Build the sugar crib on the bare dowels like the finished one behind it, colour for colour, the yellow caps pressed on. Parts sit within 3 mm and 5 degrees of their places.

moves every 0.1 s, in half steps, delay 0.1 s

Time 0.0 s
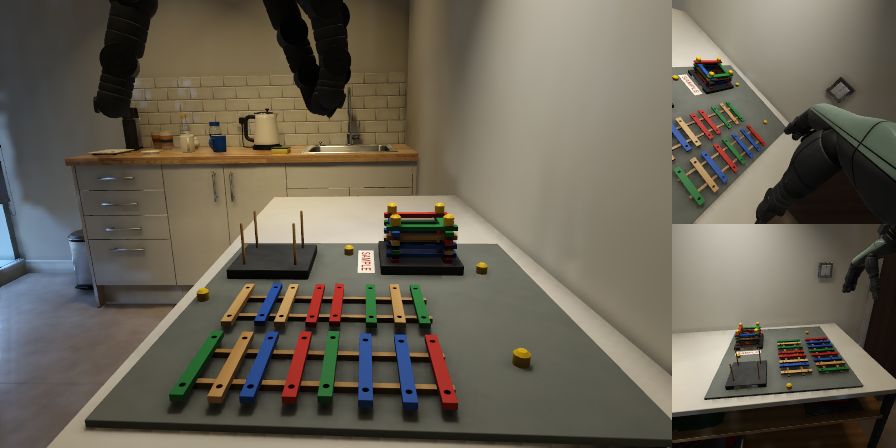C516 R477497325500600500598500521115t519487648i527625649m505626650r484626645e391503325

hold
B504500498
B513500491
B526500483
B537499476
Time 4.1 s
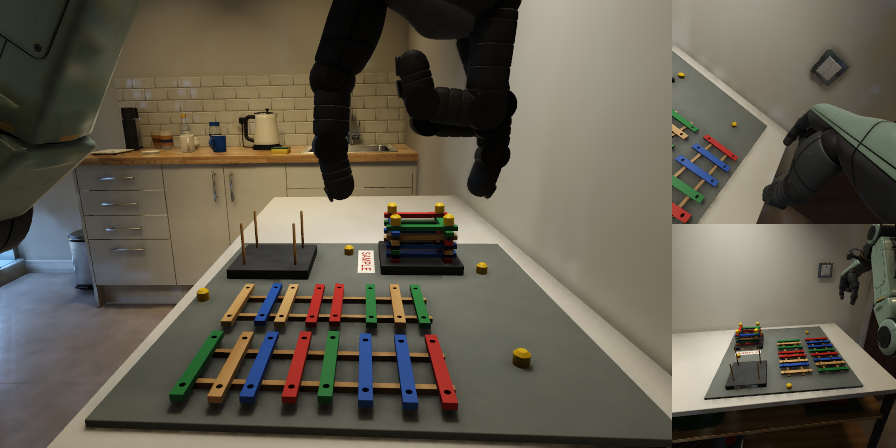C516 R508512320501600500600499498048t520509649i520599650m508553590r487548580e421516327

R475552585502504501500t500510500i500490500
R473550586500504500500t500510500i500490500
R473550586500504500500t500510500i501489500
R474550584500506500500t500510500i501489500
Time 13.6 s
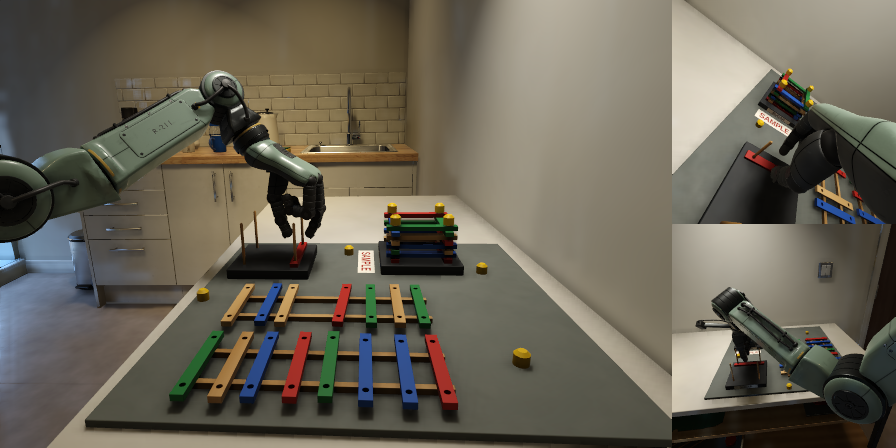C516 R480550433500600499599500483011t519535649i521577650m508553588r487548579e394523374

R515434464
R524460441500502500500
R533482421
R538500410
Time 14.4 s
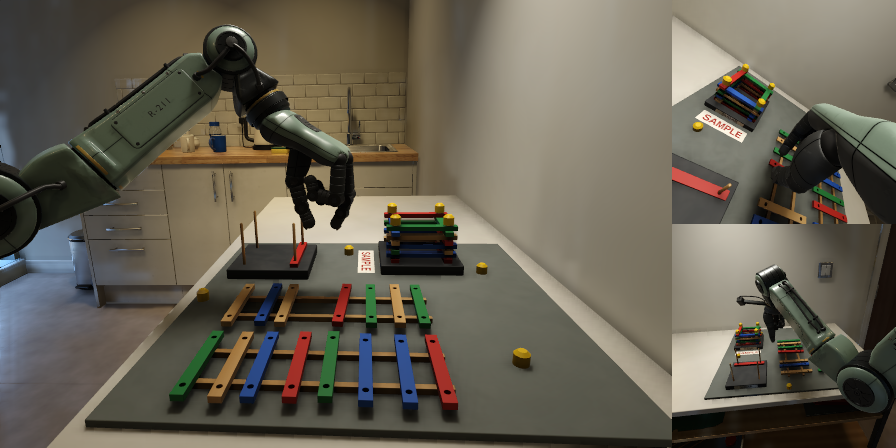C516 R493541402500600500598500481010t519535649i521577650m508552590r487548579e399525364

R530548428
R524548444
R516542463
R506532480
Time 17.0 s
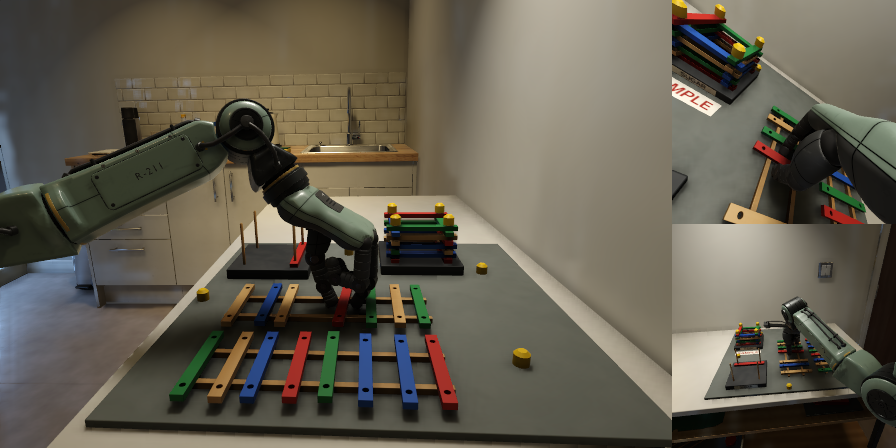C516 R499564386500600500598500481005t519539649i521574651m508552589r487548580e393529353

Rt500501499i500498499
Rt501505498i501494498m500500499r500500499
Rt501510496i502490496m500500496r500500496
Rt501513496i502488496
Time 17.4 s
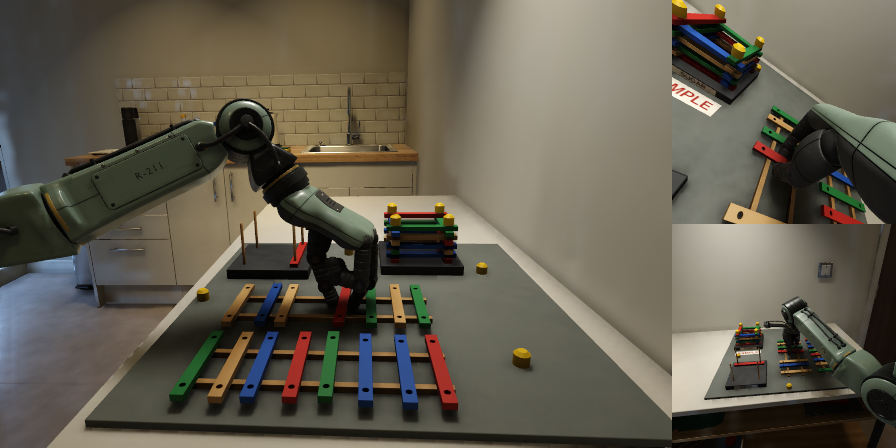C516 R499564386500600500598500481001t519541649i521571650m508552589r487548580e393529353

Rm500500496r500500496
Rm500500496r500500497
R500498500m500500496r500500497
R500486500m500500496r500500497
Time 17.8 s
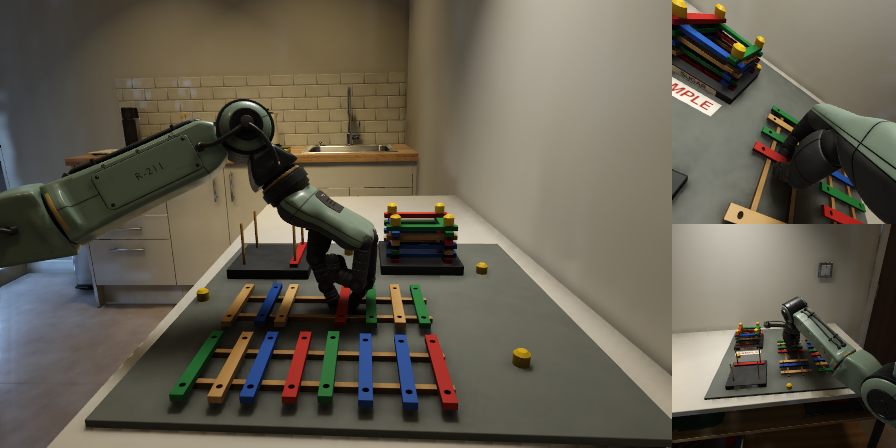C516 R499564386500600500598500481000t519542648i522570650m508552584r487548575e393529353

R499470502m500500496r500501497
R492446509
R483426517m500500497r500501497
R475416529
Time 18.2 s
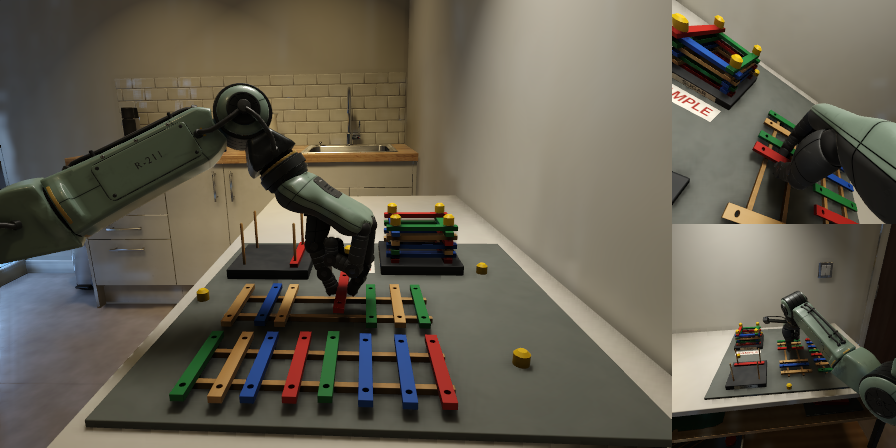C516 R498558387500600500598500481000t519542648i522570650m508553579r487549571e394529354

R467418541499498502500t502512496m500501498r500501498
R458428551499496502500
R448446561m500501499r500502499
R440468570499496502500
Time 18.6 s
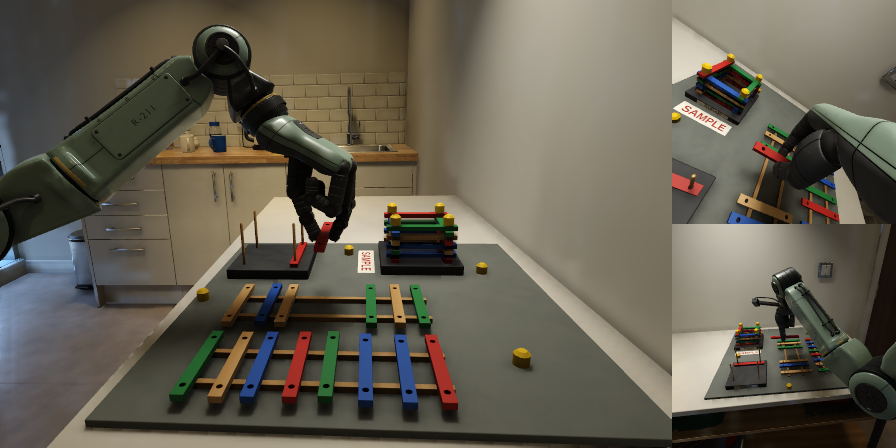C516 R491540395501600500598499482000t519543648i522570650m508553577r487550568e396527359

R436484575
R435494577499498502500
R435498577499496502500
R436500575
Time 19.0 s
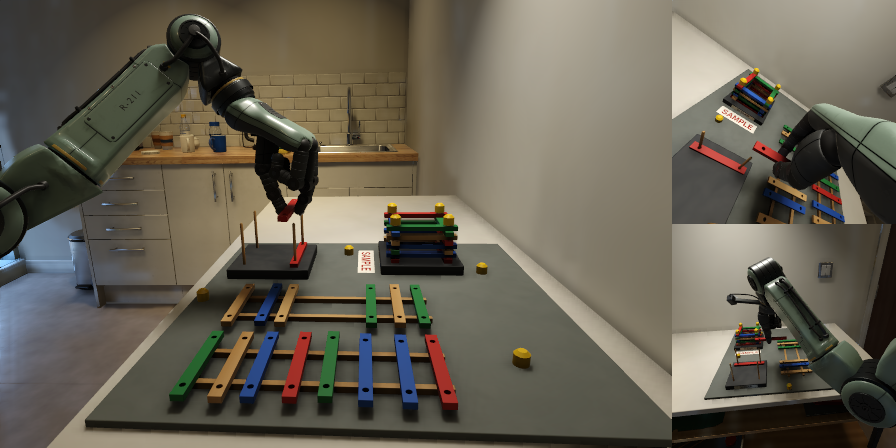C516 R477535411501600499599499484000t519543648i522570650m508554576r487552568e393527366

R440500570
R445500562502498501500
R454502553
R464506541
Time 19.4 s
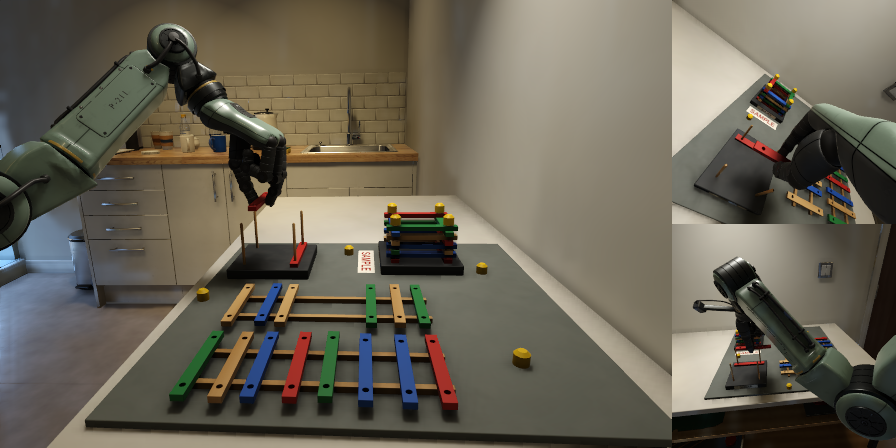C516 R464535427501600499599499486000t519543648i522570650m508554576r487552568e388526372

R474508531
R485510519
R495510507
R499506502
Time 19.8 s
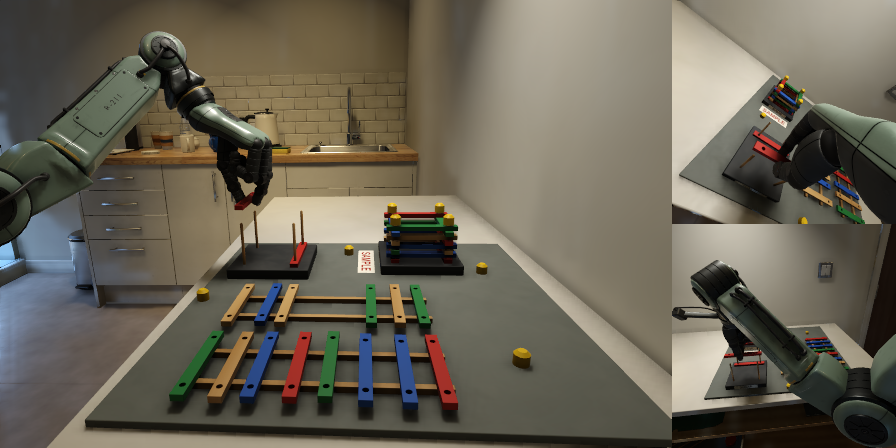C516 R458537434500600499599499486000t519543648i522570650m508554576r487552568e386526374

hold
hold
R500514500500502500500
R499526502500504500500
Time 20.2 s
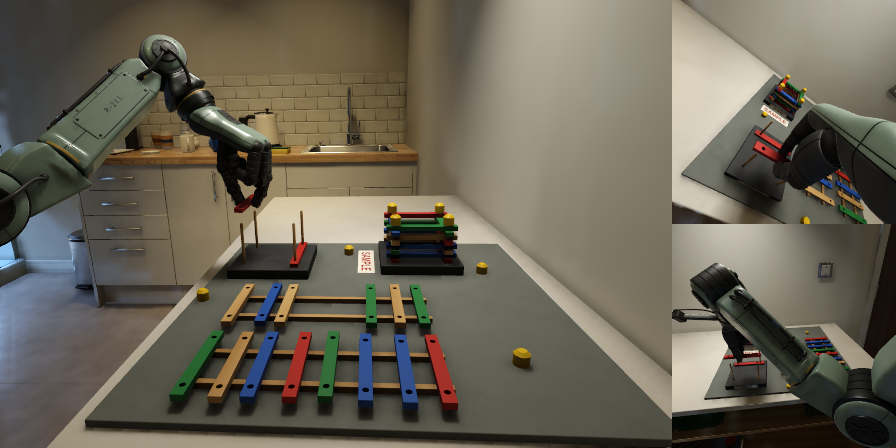C516 R457538435500600499599500486000t519543648i522570650m508554576r487552568e386526374

R499524502
R500518500t503511497
R499514497
R499512497
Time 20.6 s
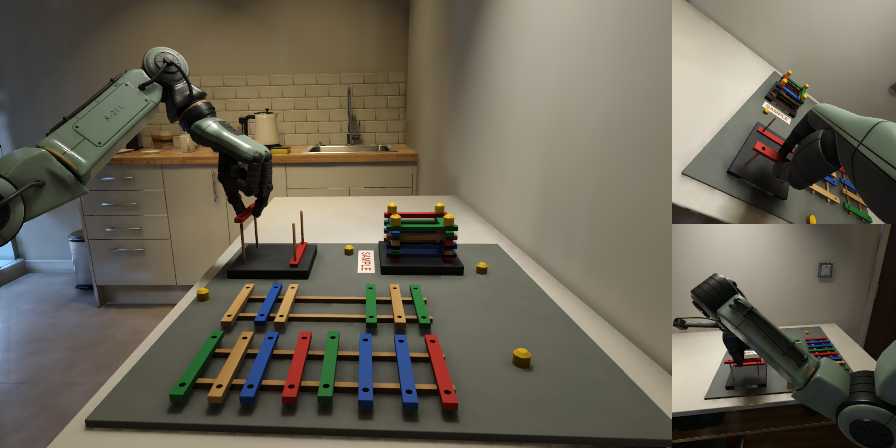C516 R457543435500600499599500484000t520543648i522570650m508554576r487552568e385527373

R500506500
hold
hold
hold
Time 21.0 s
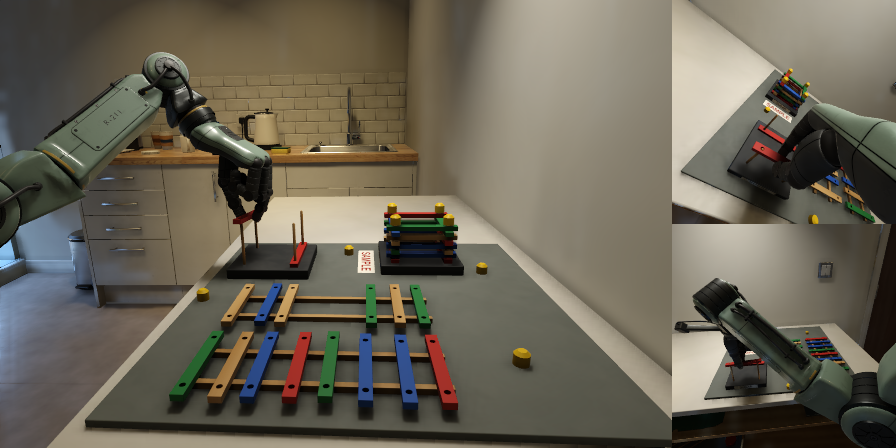C516 R457544435500600499599500484001t520542648i522570650m508554576r487552568e384527372

R500496500
R500492500
R500488500
R500484500
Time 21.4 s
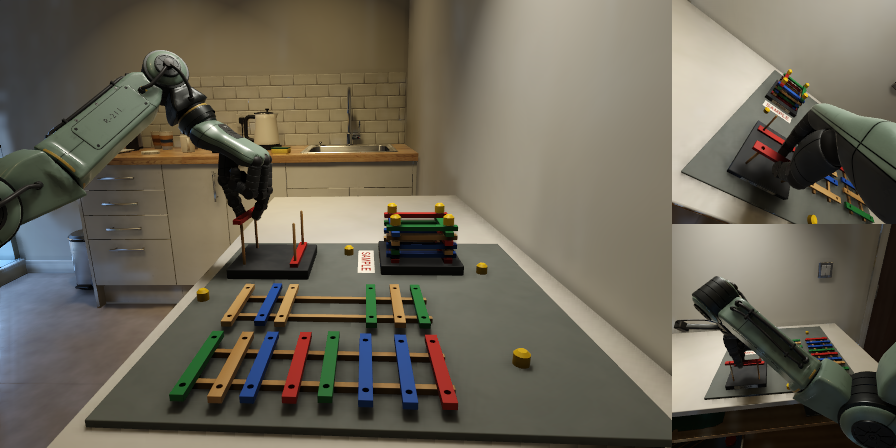C516 R457543435500600499599500484001t520542648i522570650m508554576r487552568e385527372

R500476500
R500472500
R500482500
hold
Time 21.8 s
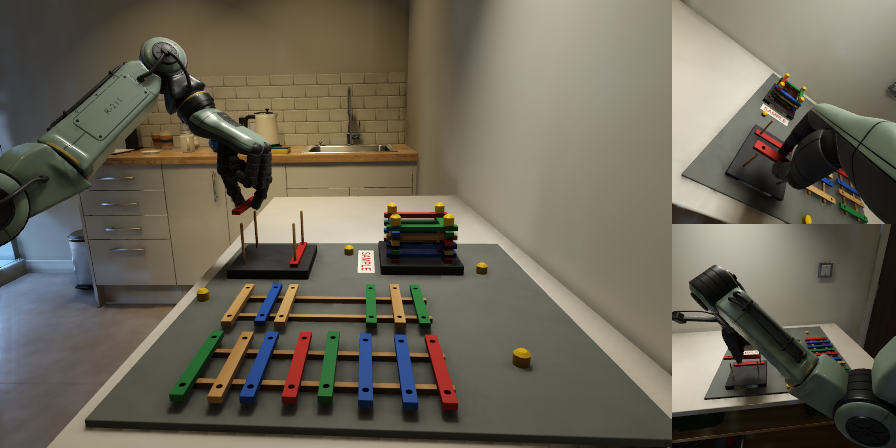C516 R457538435500600499599500484001t520542648i522570650m508554576r487552568e386526374

R500500500499502502500
hold
hold
R501512498500494500500
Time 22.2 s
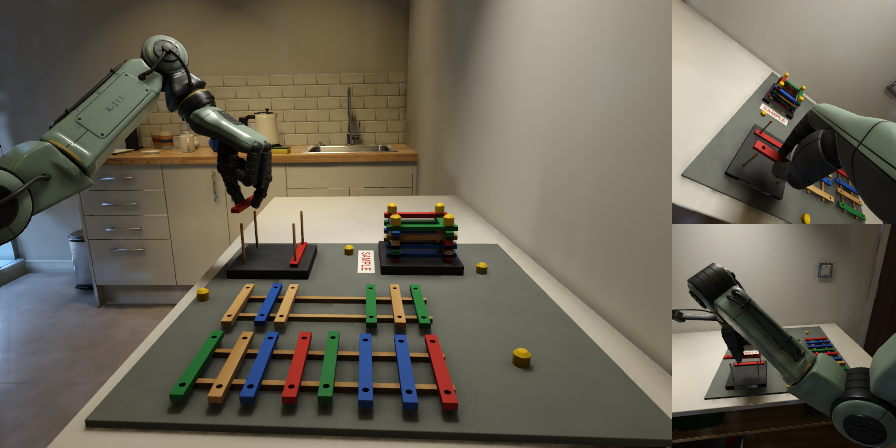C516 R457538435499600499599500484001t520542648i522570650m508554576r487552568e386526375

R502524497500492500500
R501524496500494500500
R500518500
R500514500
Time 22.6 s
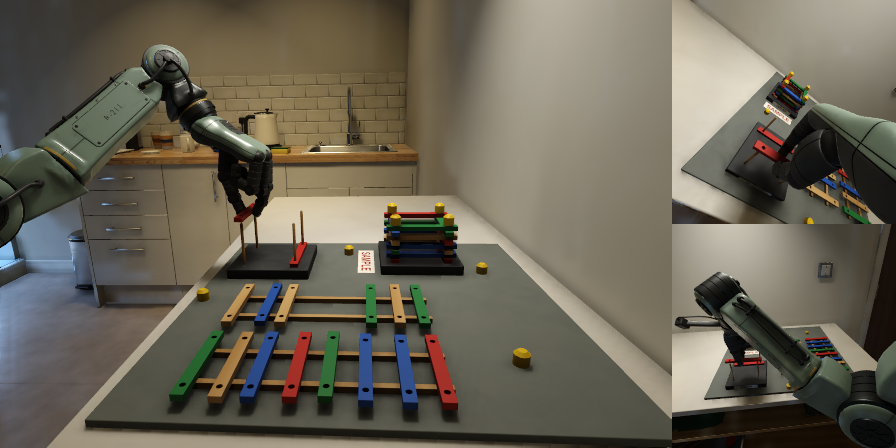C516 R457542434499600499599500488001t520542648i522570650m508554576r487552568e385527373

R500512500
hold
hold
R500500500
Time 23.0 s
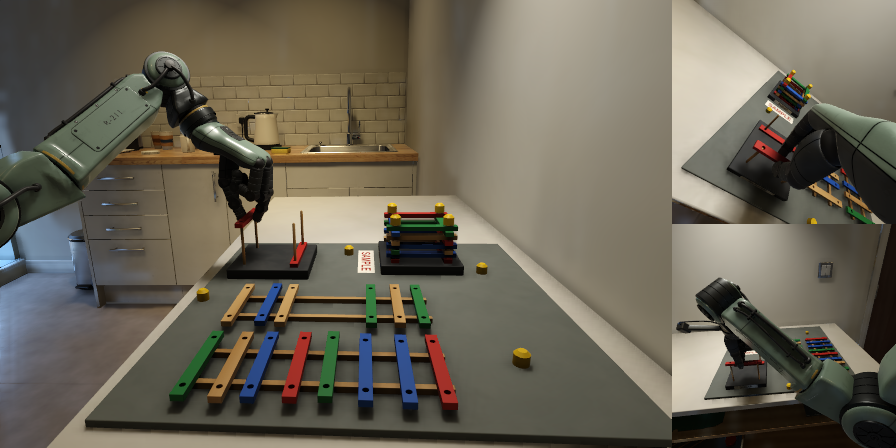C516 R458544434499600499599500488001t520542648i522570650m508554576r487552568e384527372

hold
R500502500
R500508500
R498518499t501512497i502488496
R498534499
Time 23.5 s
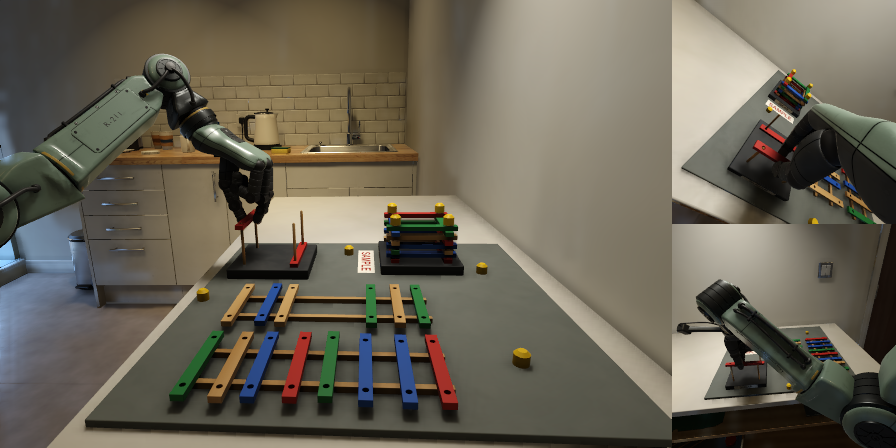C516 R458545435499600499599500488001t520542648i522570650m508554576r487552568e384527371

R500546500
R500550500
R500546500
R500532500
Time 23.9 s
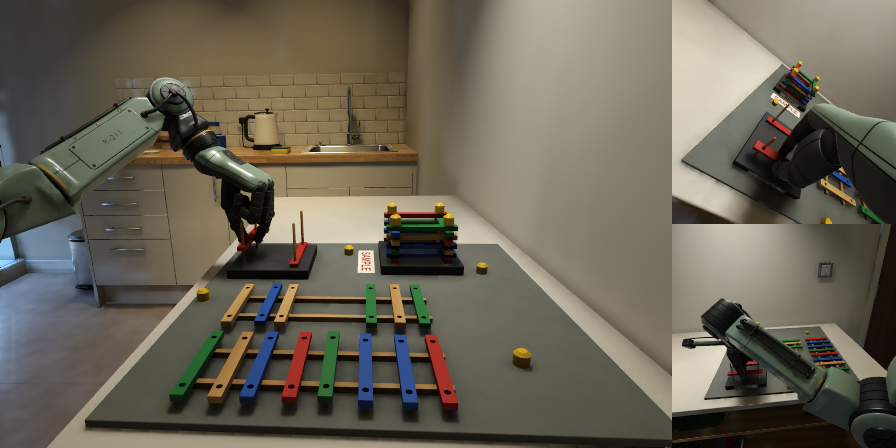C516 R457555435499600498599500488000t520542649i522570650m508554576r487552568e382529368

R500518500
R500508500
hold
hold
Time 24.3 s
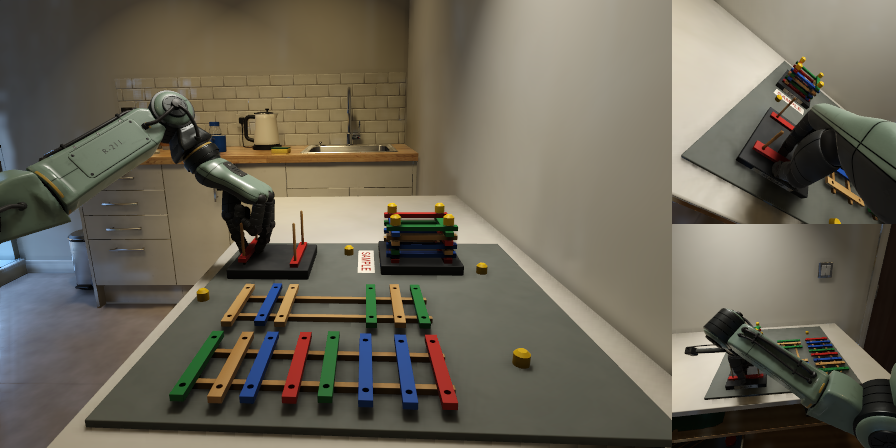C516 R457560435499600499599500488000t520542649i522570650m508554576r487552568e381529367

Rt501509497i501491497
Rt500503499i500497499
Rt500499500i500501500
hold
Rt500499500i500501500
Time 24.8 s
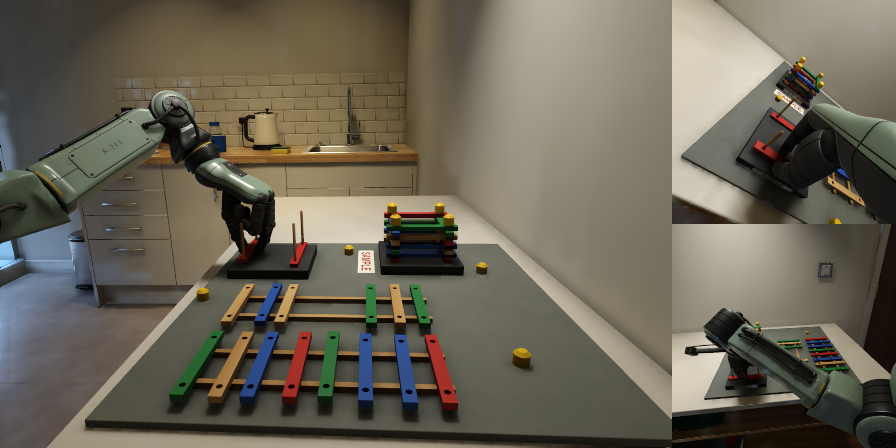C516 R457560435499600499599500488002t520542649i521571650m508554576r487552568e381529367

Rt500499500
Rt501497500i500503500
Rt500495500i499505500m500499503r500499503
Ri499504500m500497505r500499506
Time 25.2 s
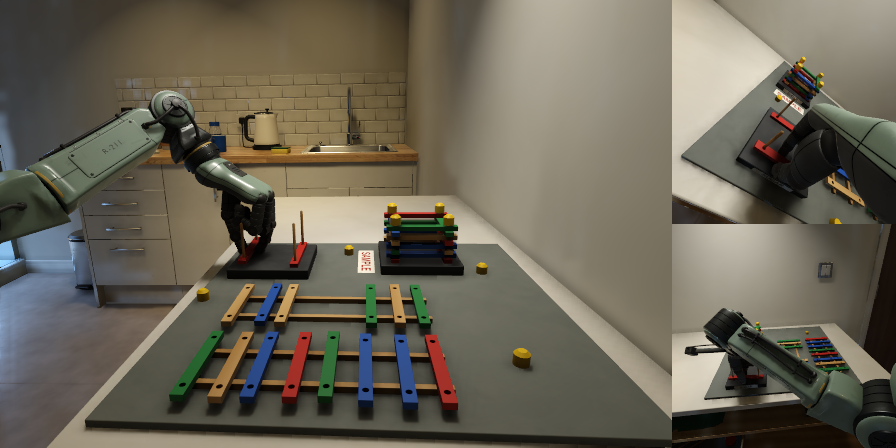C516 R457560435500600499599500488005t520540649i521573650m508554576r487552568e381529367

Rm500499509r500499506
Rm500501506r500499506
Rm500500504r500498505
R500496500m500500503r500498505
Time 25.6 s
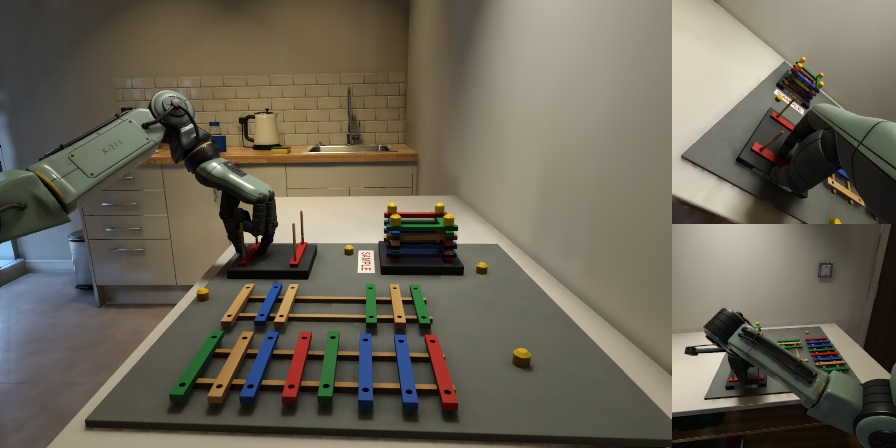C516 R457560435500600499599500488010t520536649i521577650m508552584r487550575e381529367

R500486500
R500470500m499500503
R501444498m499500503
R501422496
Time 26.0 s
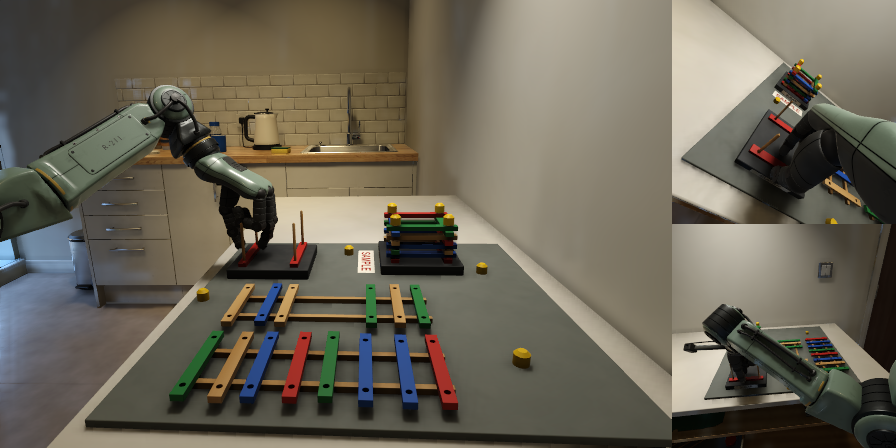C516 R457557435500600499599500488010t520535649i521577650m508552587r487548579e382529368

R501422481m500501501
R503434463
R506458439
R508480418
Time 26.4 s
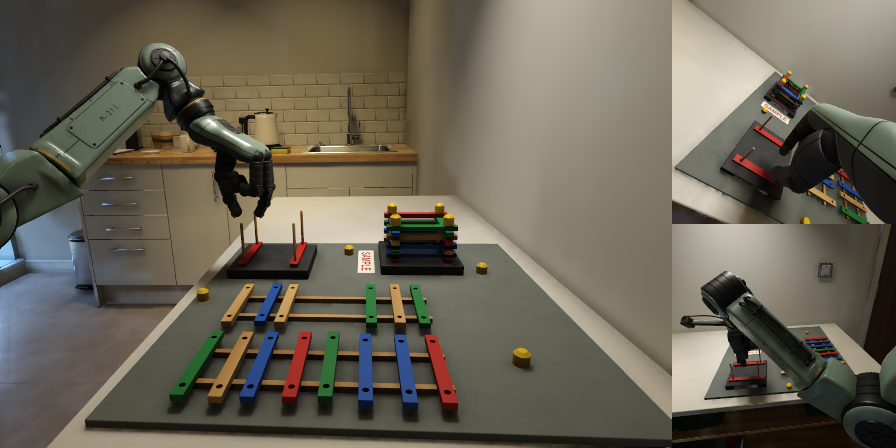C516 R458540430500600499599500488010t520535649i521577650m508552589r487548579e385528370

R510494405500502500500
R509502399
R508514401
R509528406500500500500
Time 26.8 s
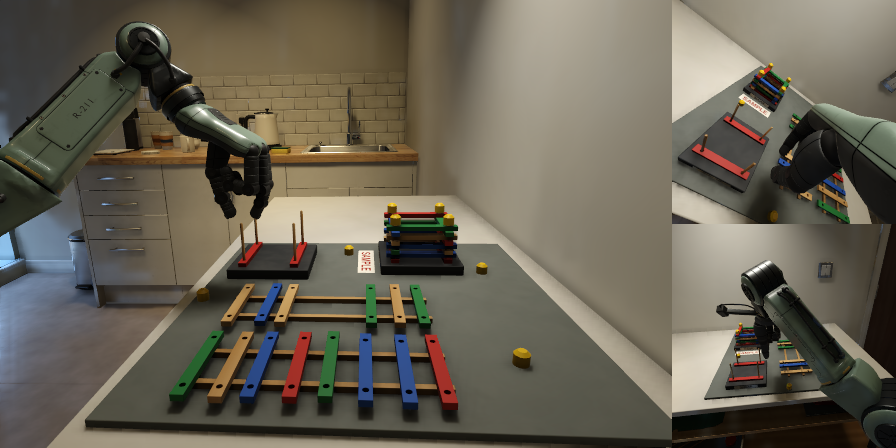C516 R460537413500600500599500487010t520535649i521577650m508553589r487548579e382531360

R508546418
R507558434
R503558453
R500550471
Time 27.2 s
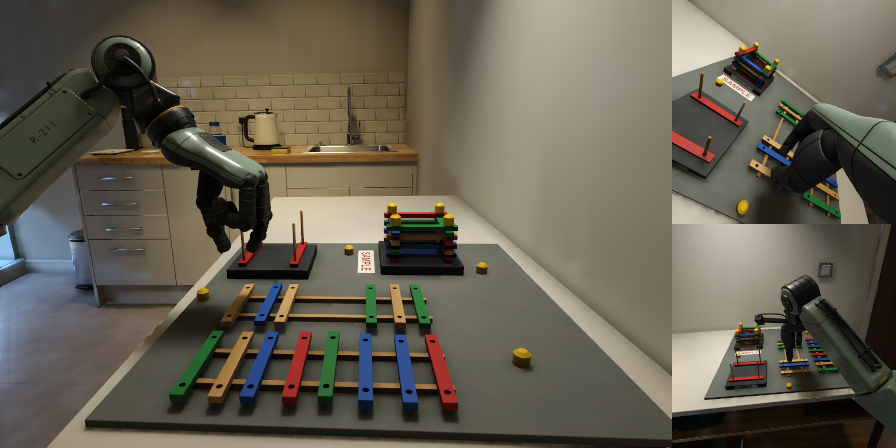C516 R461547392499600500599501488010t520535649i521577650m508553589r487548579e373534347

R502536487
R501522496
R500510500
hold
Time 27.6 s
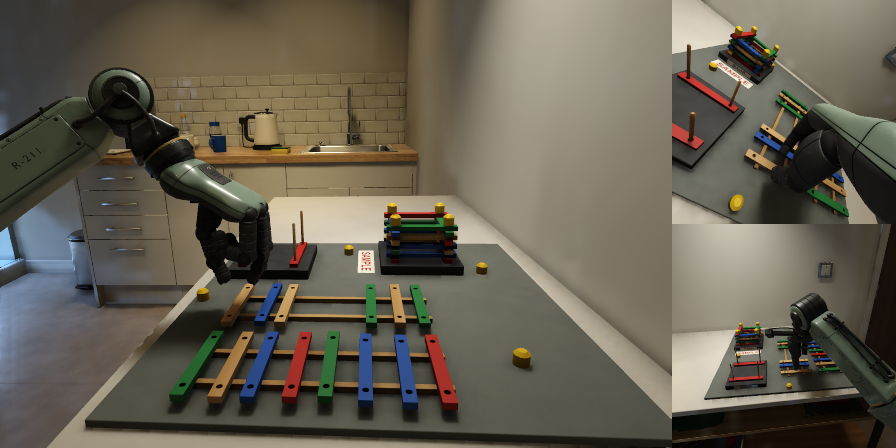C516 R462555388500600500599500487010t520535649i521577650m508553589r487548579e367535343

hold
hold
hold
R502514501t500501500i500499500
R502530501t500505499i501495499m500500499r500500499
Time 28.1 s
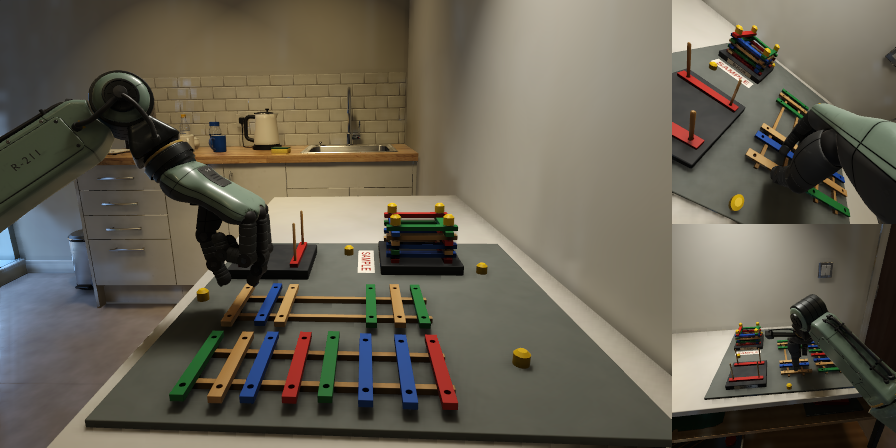C516 R462556388500600500599500487010t520535649i521577650m508553589r487548579e367535343

R500534500t500501500i500498500m500500501r500500501
R500530500t500502500i500498500m500499500r499500500
R500524500t500506499i500494499m500500498r500500498
R500516500t499500500i500499500m500500499r500501500
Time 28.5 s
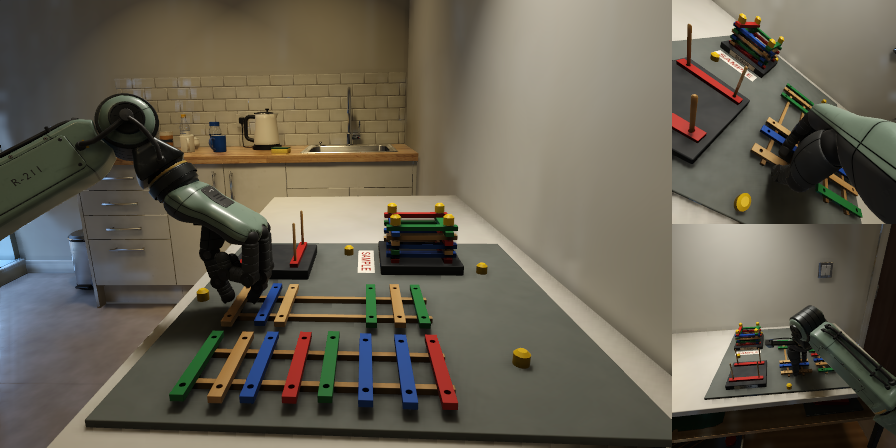C516 R462563388500600500599500487006t520538648i521574650m508552590r486548580e365535341

Rt500499500i500502500m500500501r500500501
Rt500497501
Ri499503501
Ri500501500
Rt500503500i500499500
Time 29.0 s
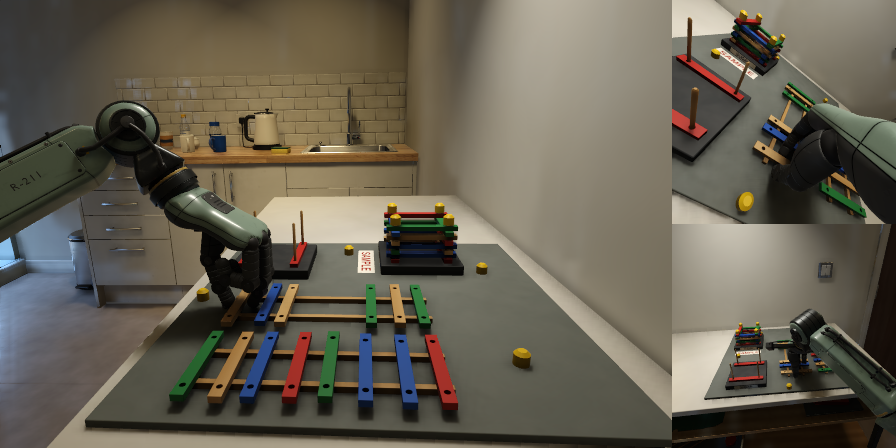C516 R462564388500600500599500487006t519538649i521574650m508552590r486548580e365535341

Rt500506500i500496500
Rt500506499i500496500
Rt500506500i501495500
Rt500502499i500497499
